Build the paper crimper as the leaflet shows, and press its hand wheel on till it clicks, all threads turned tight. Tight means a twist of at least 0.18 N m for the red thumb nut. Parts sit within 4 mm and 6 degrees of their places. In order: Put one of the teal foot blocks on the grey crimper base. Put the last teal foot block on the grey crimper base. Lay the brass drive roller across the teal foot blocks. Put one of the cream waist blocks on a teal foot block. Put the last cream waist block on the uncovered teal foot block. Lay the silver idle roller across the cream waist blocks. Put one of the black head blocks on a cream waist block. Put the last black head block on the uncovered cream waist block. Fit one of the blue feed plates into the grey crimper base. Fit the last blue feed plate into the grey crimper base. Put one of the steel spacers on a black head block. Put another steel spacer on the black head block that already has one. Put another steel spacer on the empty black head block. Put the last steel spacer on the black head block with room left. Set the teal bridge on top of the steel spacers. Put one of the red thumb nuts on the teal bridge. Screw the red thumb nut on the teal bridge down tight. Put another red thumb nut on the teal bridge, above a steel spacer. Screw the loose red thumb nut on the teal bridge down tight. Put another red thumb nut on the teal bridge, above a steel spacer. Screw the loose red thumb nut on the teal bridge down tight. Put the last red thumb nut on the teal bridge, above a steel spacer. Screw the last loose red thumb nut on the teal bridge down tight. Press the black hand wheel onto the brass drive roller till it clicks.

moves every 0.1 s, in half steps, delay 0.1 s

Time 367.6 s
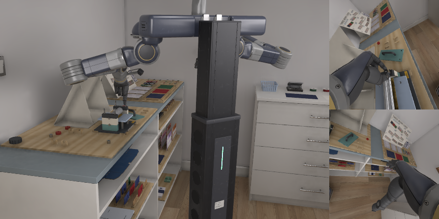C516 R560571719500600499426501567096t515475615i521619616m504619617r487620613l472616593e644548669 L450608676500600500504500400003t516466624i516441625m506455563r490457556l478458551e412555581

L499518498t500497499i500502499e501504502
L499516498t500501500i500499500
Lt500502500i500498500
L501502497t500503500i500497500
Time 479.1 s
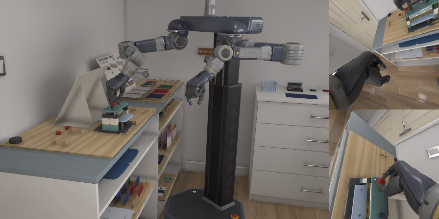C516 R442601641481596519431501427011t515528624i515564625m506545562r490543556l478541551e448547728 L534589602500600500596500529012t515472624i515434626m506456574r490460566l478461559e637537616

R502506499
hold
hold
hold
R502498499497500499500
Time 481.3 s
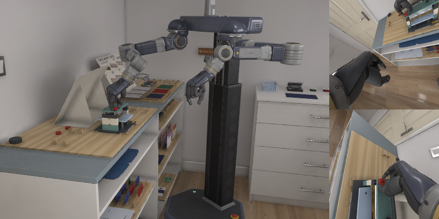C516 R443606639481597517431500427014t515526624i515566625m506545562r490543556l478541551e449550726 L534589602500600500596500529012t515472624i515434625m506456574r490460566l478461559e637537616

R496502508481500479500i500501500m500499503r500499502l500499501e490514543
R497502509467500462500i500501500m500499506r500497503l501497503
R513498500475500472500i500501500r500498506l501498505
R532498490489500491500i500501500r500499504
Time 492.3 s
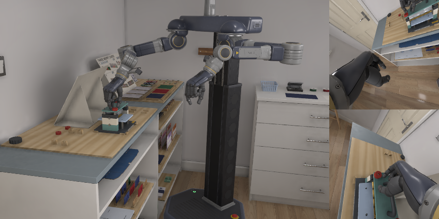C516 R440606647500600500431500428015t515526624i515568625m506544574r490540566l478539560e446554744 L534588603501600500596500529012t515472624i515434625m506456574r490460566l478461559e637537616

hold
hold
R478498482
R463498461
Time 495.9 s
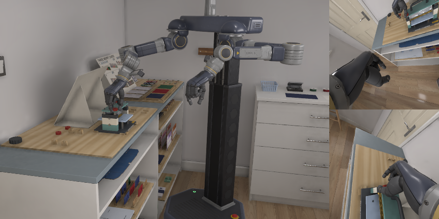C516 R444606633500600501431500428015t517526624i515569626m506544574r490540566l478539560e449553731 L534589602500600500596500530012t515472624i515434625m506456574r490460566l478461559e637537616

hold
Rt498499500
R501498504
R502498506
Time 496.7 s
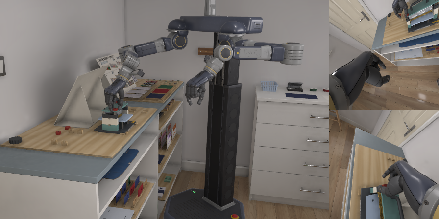C516 R444606634500600501431500428015t515526624i515569626m506544574r490540566l478539560e448553731 L534589602500600500596500529012t515472624i515434625m506456574r490460566l478461559e637537616

R537498545
R510498545
R473500534
R459500536
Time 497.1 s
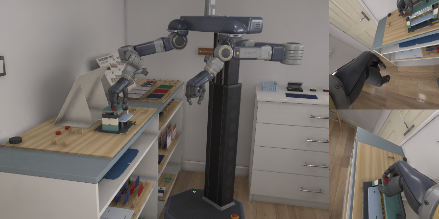C516 R448606640500600500431500427016t515526624i516570626m506544574r490540566l478539560e447554737 L534588602500600500596500530012t515472624i515434625m506456574r490460566l478461559e637537616

R450500541
R445502517i499491498e497492509
R457500478i499493498e502492472
R494498462i500498500e504492459
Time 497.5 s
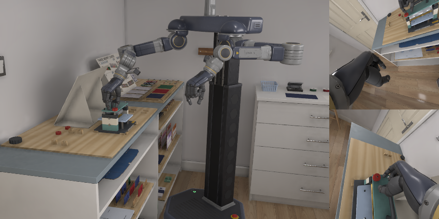C516 R437606644500600500431500428015t515526624i516568625m506544574r490540566l478539560e446554743 L534588603501600500596500529012t515472624i515434625m506456574r490460566l478461559e637537616

R532498467i499501500
R541498469
R540498467t505500500i500502500
R529496491t511502500
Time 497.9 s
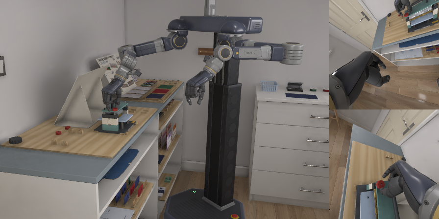C516 R441606637500600501431501428021t505520624i515568625m506544574r490540566l478539560e447553735 L534588603501600500596500529012t515472624i515434625m506456574r490460566l478461559e637537616

R510498520t509506500
R495500531t502501500
R489500524500496500500t499500500
R490498514500476500500e494494523
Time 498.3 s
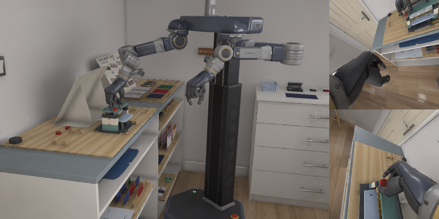C516 R443606639499600501431500427017t517524624i515570625m506544574r490540566l478539560e447554736 L534589602500600500596500530012t515472624i515434625m506456574r490460566l478461559e637537616

R498498507499454498500e494492527
R501498502499444498500t499500500
R501498502500446500500
R499498503498468501500
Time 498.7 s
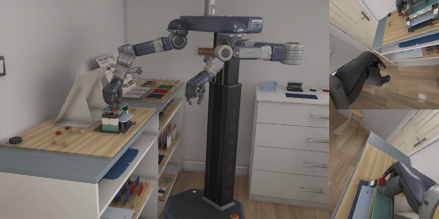C516 R442606640500600501459501409018t515524624i515570625m506544574r490540566l478539560e446553742 L534589603500600500596500529012t515472624i515434625m506456574r490460566l478461559e637537616

hold
R501500504500498500500
hold
R501498502
R501498502t500501500i500499500
hold
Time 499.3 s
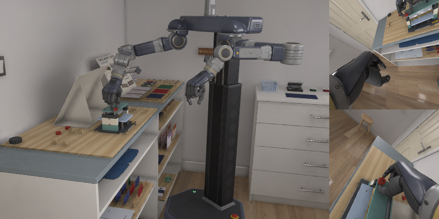C516 R442606640500600500468500405018t515524624i515570625m506544574r490540566l478539560e446553744 L534589602500600500596500529012t515472624i515434625m506456574r490460566l478461559e637537616

R503500501t500504500i500497500
Rt500511500i501489500
Rt500509500i501491500
Rt500506498i500493498m500500499l501500499
Rt502517494i502483493m500500497r500500497l501501498
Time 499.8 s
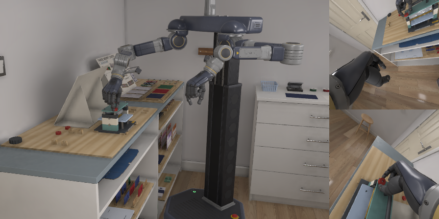C516 R442606640500600500468500405011t515529625i516565626m506544574r490540566l478539560e446553743 L534589602500600500596500529012t515472624i515434626m506456574r490460566l478461559e637537616

Rt503527489i504473488l501500497
R501498504500502500500t503528489i505472488m500500497r500500497l501500497
R501498504500516500500t503530488i505471488m500500497r500500497l500500498
R501498502500532500500m500500497l500500498e500494487
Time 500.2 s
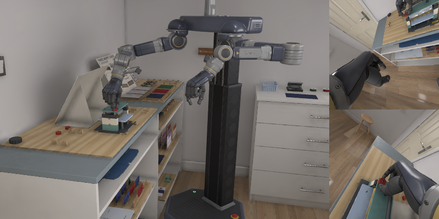C516 R442606640500600501468500405009t515530624i515564625m506544571r490540563l479539557e446553743 L534589602500600500596500529012t515472624i515434625m506456574r490460566l478461559e637537616

R501498502500538500500t504529488m500500497r500500497l500500498
R501498502500538500500m500500497r500500497l501501498
R501498504500538500500t505526490i501474489m500500497l501501498
R499498504501538502500t506518495i499482494m500500497r500501497l500501498
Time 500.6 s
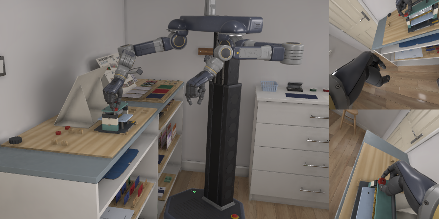C516 R442606640500600501444501417008t512531624i519564625m506544567r491540559l479539554e446553740 L534589602500600500596500529012t515472624i515434625m506456574r490460566l478461559e637537616

R501498502500536500500t507514496i495486495m500500497l500500498e504496472
R503498501500536500500t508518494i491484493r499501498l500501498
R497498505501538502500t509514496i498486495m500501498r499501499l500501499
R496498508501540502500t508517494i500483494
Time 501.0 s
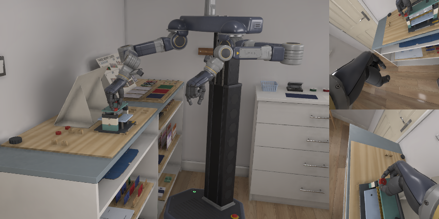C516 R443606639500600500423500436008t513531624i517564625m506544563r490541557l479540551e447553735 L534589602500600500596500530012t515472624i515434625m506456574r490460566l478461559e637537616

R497498509500540500500t507520493i502481493r500502499l500501500
R497498509500540500500t506523491i503478491e509496468
R497498509503540501500t506526490i504475490
R499498509503536501500t506528488i504472487
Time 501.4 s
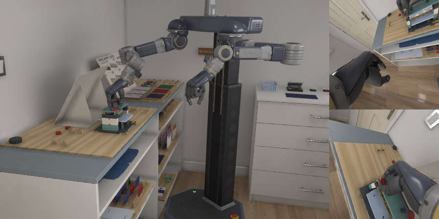C516 R443606639500600499410500457008t516531624i516564625m506545562r490543556l478542551e449554728 L534589602500600500596500530012t515472624i515434626m506456574r490460566l478461559e637537616

R499498511502524499500
R498498513t502525490
Rt500522491i504472488
Rt495517492i503474488
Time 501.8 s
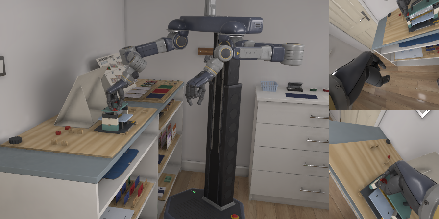C516 R443606638500600500403500477000t524541621i517561624m506545562r490543556l478542551e451554723 L534589602500600500596500530012t515472624i515434625m506456574r490460566l478461559e637537616

Rt493508496i504475488
R504496507500500500500t494507497i504475488
hold
Rt495508496
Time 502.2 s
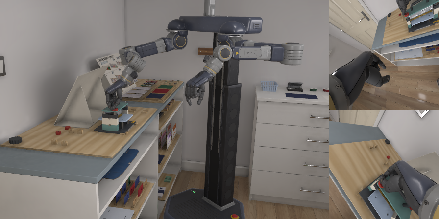C516 R441606638499600499403499477000t524552617i517557624m507545562r490543556l478542551e451554723 L534589602501600500596499529012t515472624i515434625m506456574r490460566l478461559e637537616

Rt495510496i504475488
hold
R501498504500500500500
Rt495511494i505474487
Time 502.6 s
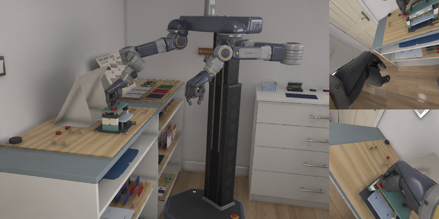C516 R441606638499600499403499478000t524552618i517556624m507545562r490543556l478542551e451553723 L534589602501600500596500529012t515472624i515434625m506456574r490460566l478461559e637537616

Ri505475488
Rt496511493
Rt495507495i504479490
Rt494502498i502484494m500500501r500500501
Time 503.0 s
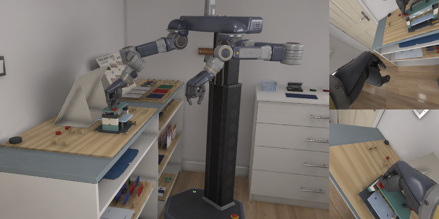C516 R441605638499600499402498478000t524552618i516555624m507545562r490543556l478542551e451553723 L534589603500600500596500529012t515472624i515434625m506456574r490460566l478461559e637537616

R501498504500500500500t494498500i501490497m500500502r500499502l500499501
R501498504t494493502i500496499m500499504r500499503l500499502
Rt494491502i499500500m500499504r500499503l501499503
Rm500499504r500499503l501499503
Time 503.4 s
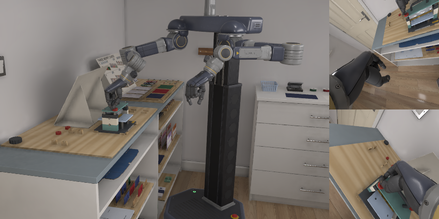C516 R440605638498600498402498479000t523547619i516554625m507545564r490542557l478541552e451553722 L534589602500600500596500529012t515472624i515434625m506456574r490460566l478461559e637537616

Ri499500500
Rt497491502i499503501m500500502r500500502l500500502
Rt497484503i498511502m500500505r500500502l500500502
Rt497480504i497516502m500500505
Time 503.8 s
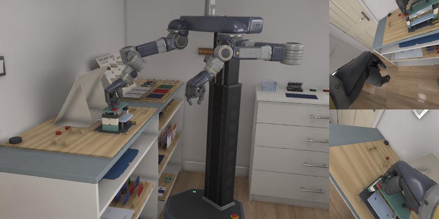C516 R441605638498600498402498478000t519542619i516556625m507544568r490541561l479540555e452553722 L534589602500600500596500529012t515472624i515434625m506456574r490460566l478461559e637537616

Rt497482504i498514501m500500505r500500502l500500502
Rt497484504r500500502
Rt497485504l500500502
Rt497485504r500500502
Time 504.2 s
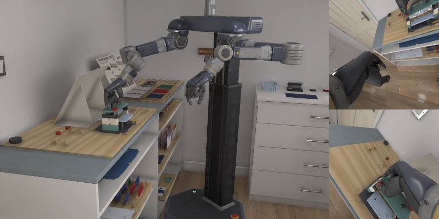C516 R440604638498600498402498479013t517530622i514572627m507544574r490541563l478540558e451553722 L534589603500600500596500529012t515472624i515434625m506456574r490460566l478461559e637537616

Rt497486503
Rt497486502r500499501l500499501
Rt497486502r500499501
Rt497486502
Rl501500500
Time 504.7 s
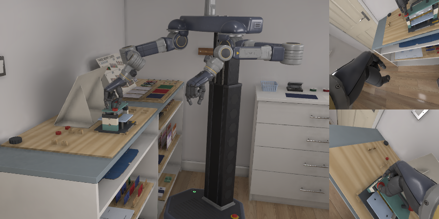C516 R440604638498600498402498479016t515527624i514572627m507544575r490541565l478539559e451553722 L534589602500600500596500529012t515472624i515434626m506456574r490460566l478461559e637537616

Rt499492501
Rt501506499
Rt502509499
hold
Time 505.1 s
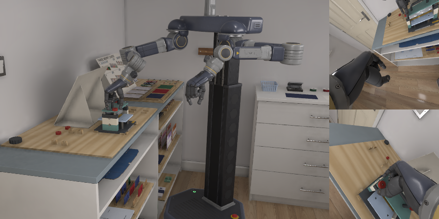C516 R441605638499600499402498478026t513516626i514573627m507544575r490540566l479539559e452553722 L534589602500600500596500530012t515472624i515434626m506456574r490460566l478461559e637537616

Rt501504499
Rt501504499
hold
Rt501504499
hold
Rt500504500
Rt500504500
hold
Rt500505499
Rt499505499
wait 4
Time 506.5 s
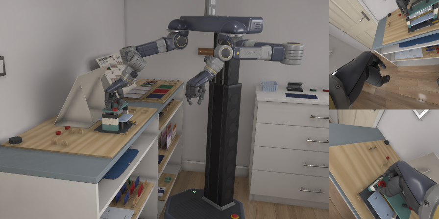C516 R441605638499600499402498478019t515523625i514573627m507544575r490540566l479539559e452553722 L534589602500600500596500529012t515472624i515434625m506456574r490460566l478461559e637537616

Rt500505499
hold
Rt499506499
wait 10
Rt500506499
hold
hold
hold
hold
hold
R499500504
R504502511502494499500
R509506516503490497500
hold
R502502508502498499500t498503499
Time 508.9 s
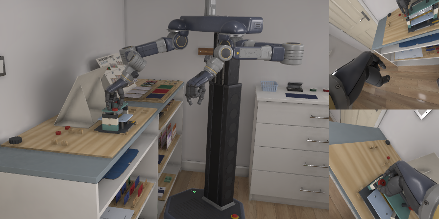C516 R442606639499600499403499475017t517526624i514573627m507544575r490540566l479539559e451554724 L534589602500600500596500529012t515472624i515434626m506456574r490460566l478461559e637537616

Rt498501499
hold
Rt499499500
hold
Rt500498501
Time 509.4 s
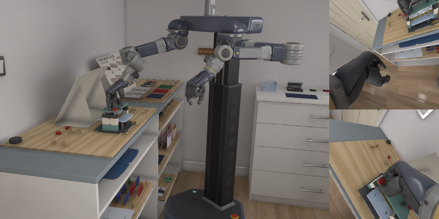C516 R442606640500600501404500474015t514528623i514573627m507544575r490540566l479539559e451554724 L534589602500600500596500529012t515472624i515434625m506456574r490460566l478461559e637537616

R501500502t500498501
Rt501497501
hold
hold
R501498502
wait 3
Rt500505500i501489500
Rt500512500
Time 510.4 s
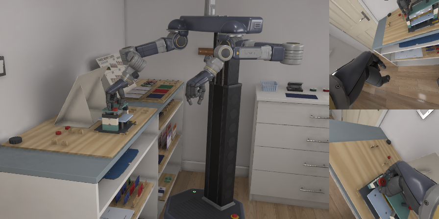C516 R442606640500600501404500474019t515524625i514573627m507544575r490540566l479539559e451554724 L534589602500600500596500529012t515472624i515434626m506456574r490460566l478461559e637537616

Rt500504499i501490499
Rt501513496i502483495m500500498r500500499l500500499
R499500504500502500500t502523491i505472489m500500497r500500497l500500497
R501498504500516500500t503530488i506467485m500500497
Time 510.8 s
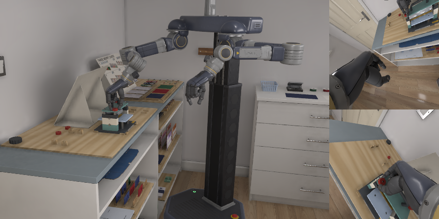C516 R442606640500600501404500474011t515529625i515565627m507544574r490540566l479539559e451554724 L534589602500600500596500529012t515472624i515434625m506456574r490460566l478461559e637537616

R503498503500532500500t503531487i506467484m500500497r500500497
R503498503500538500500t504532487i506467484m500500497r500500497l501501498
R503498503500538500500m500500497l501501498
R503498503500538500500t507531487m500500497r500500497l500501498e518496465
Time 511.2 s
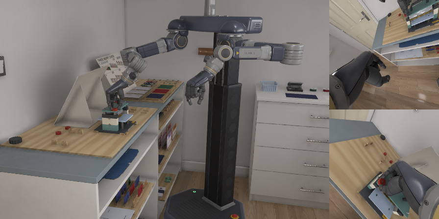C516 R442606640500600501401500489009t513529624i517563627m507544571r491540562l479539556e453555719 L534589602500600500596500529012t515472624i515434626m506456574r490460566l478461559e637537616

R502498506500538500500t509531487m500500497l500500498
R502498506500538500500t512531487i505466484m500500497r499500497l500500498
R502498506500540500500
R504498507500540500500t515532487m500500497r500501498l500501498
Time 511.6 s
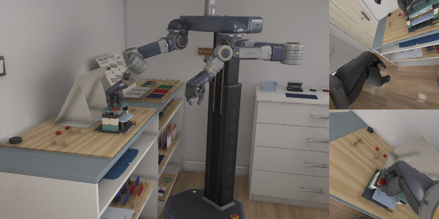C516 R442606639500600500402500521008t508530624i517562626m507544566r490540559l479540553e457554712 L534589602501600500596500530012t515472624i515434625m506456574r490460566l478461559e637537616

R505498509502538499500
R505498511502524499500
Ri505468485m500501499r499501499l500501499
hold
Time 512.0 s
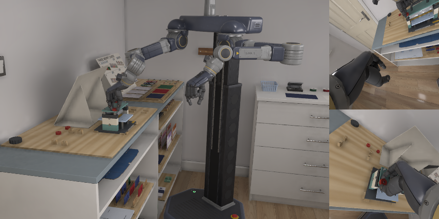C516 R442606639499600500410499544008t512530624i517562626m507544564r491541557l479541552e462555706 L534589602501600500596499530012t515472624i515434625m506456574r490460566l478461559e637537616

hold
R502498506500500500500t511532487r500502499
hold
hold
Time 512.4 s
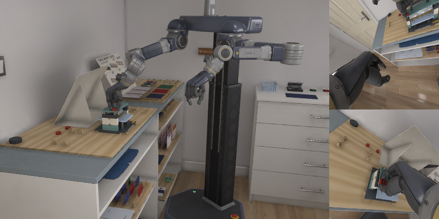C516 R442606639499600500410499544008t513530624i516562626m507545563r490542556l478542551e462555705 L534589602501600500596500529012t515472624i515434626m506456574r490460566l478461559e637537616

hold
hold
R501498504500500500500
hold
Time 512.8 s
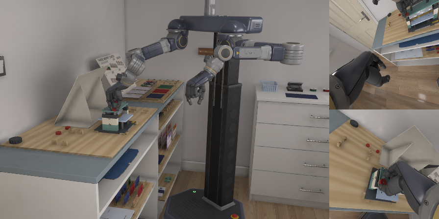C516 R442606639499600500410499544008t515530624i516562626m507545563r490543555l478542551e462555706 L534589602500600500596500529012t515472624i515434625m506456574r490460566l478461559e637537616

hold
Rt496525489i506468484
Rt493508497i505472486
hold
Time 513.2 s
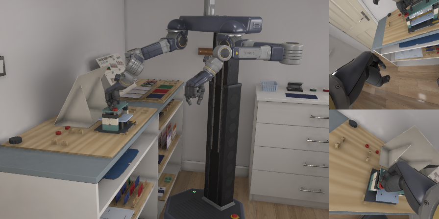C516 R440607639499600500410499544000t526552617i516554624m507545563r490543555l478542551e462555706 L533589603501600500596499529012t515472624i515434626m506456574r490460566l478461559e637537616

Rt494507496i505473486
Rt496507495
Rt494499499i502482492m500500502r500499502l500499501
Rt491484504i499501499m499500504r500498506l501498505
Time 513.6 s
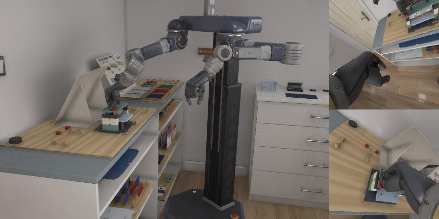C516 R440607639498600500410498545000t525552617i517554625m507545563r490543555l478542551e462555706 L534589603501600500596500529012t515472624i515434625m506456574r490460566l478461559e637537616

Rt491473506i496515502m499500508r500498509l501497506
Rt490473505i490521502m500498508r500498507l501498506
Rt488473505i494518501m500499507r500499505l500499504
Rt492487502i496508500m500500502r500500502l500500502
